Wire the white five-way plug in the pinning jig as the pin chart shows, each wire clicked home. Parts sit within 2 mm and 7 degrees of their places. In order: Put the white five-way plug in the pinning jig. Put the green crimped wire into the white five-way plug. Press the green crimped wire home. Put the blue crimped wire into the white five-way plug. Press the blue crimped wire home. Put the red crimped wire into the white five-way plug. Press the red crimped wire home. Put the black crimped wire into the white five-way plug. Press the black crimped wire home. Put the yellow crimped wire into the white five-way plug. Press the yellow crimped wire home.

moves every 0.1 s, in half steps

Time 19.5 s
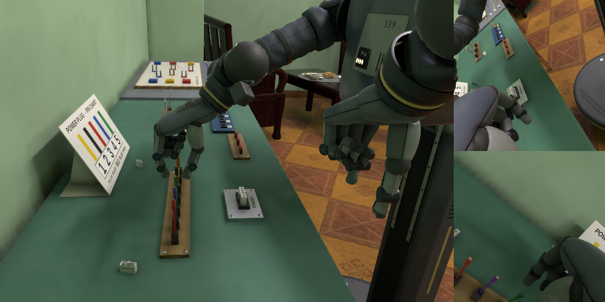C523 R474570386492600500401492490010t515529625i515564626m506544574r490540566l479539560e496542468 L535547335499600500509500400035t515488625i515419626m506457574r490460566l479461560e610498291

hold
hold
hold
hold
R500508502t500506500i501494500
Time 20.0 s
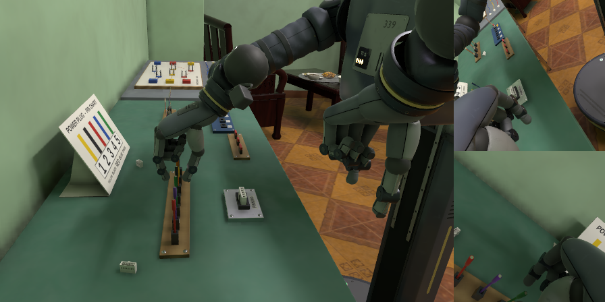C523 R474571386493600499401493491010t515529625i515564626m506544574r490540566l479539560e496543468 L535548335499600500509500400035t515488625i515419626m506457574r490460566l479461560e610498291

R500514504
R500510504t500506500i501494500
Rt500506500i501494500
R500500500t499505500i500494500
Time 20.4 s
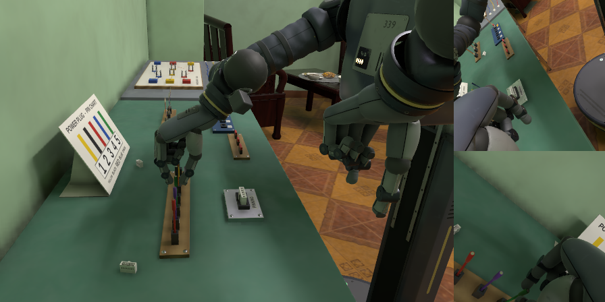C523 R474573387493600499401493491000t515535625i516558626m506544574r490540566l479539560e497544468 L535547335499600500509500400035t515488625i515419626m506457574r490460566l479461560e610498291

Rt499505500i500494500
Rt500502499i500497499
Rt501506497i501493497m500500499r500500499l500500499
R500496500t502510496i502491496m500500497r500500497l500500497
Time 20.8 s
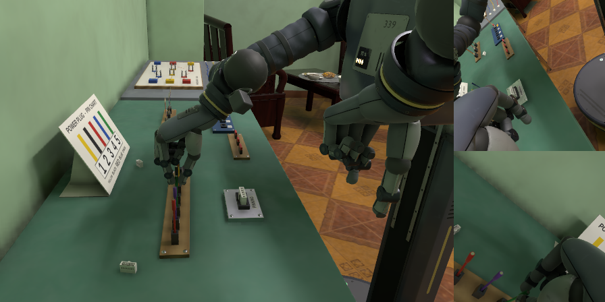C523 R474573387493600499401493491000t515537625i516554626m506544574r490540566l479539559e497544468 L536547335499600500509500400035t515488625i515419626m506457574r490460566l479461560e610498291

R500486500l501500497
R500472500m500500497r500500497e492482496
R502460502m500500497r500500497l501501497e488474494
R510458508m500500497e486470500 L500500500
